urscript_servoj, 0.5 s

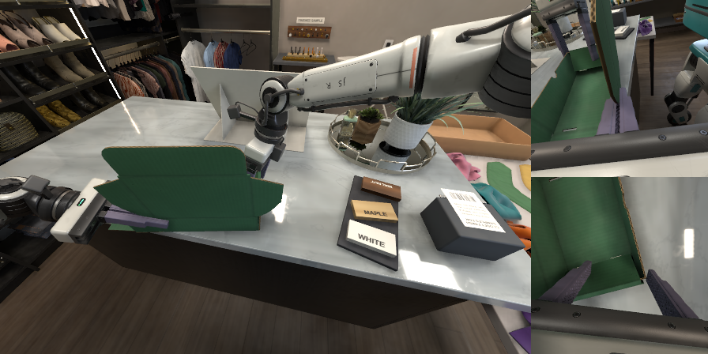R joints 113 6 -122 77 -50 58 -13, 505 36 50, 0 25 -97, 92 -39 -10, 103. L joints 11 77 -23 102 -37 68 -94, 383 240 56, 5 -91 -41, -100 -2 -7, 3. Torso joints 379. Base. Head 0 45. Camera 151 0 431, 71 0 -70, 0 -100 0
servoj([1.9775, 0.1115, -2.1343, 1.3393, -0.8695, 1.0051, -0.2220]) # right
rq_move(51) # right
servoj([0.1930, 1.3517, -0.4079, 1.7788, -0.6465, 1.1913, -1.6482]) # left
rq_move(250) # left
set_torso([0.379])
set_base([0.000, 0.000, 0.0000])
set_head([0.0013, 0.7787])

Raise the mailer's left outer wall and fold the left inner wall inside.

servoj([2.0408, 0.0399, -2.2416, 1.3557, -0.8188, 1.0015, 0.1628]) # right
rq_move(73) # right
servoj([0.1886, 1.3482, -0.4105, 1.7760, -0.6486, 1.1839, -1.6491]) # left
rq_move(255) # left
set_torso([0.380])
set_base([0.000, 0.000, 0.0003])
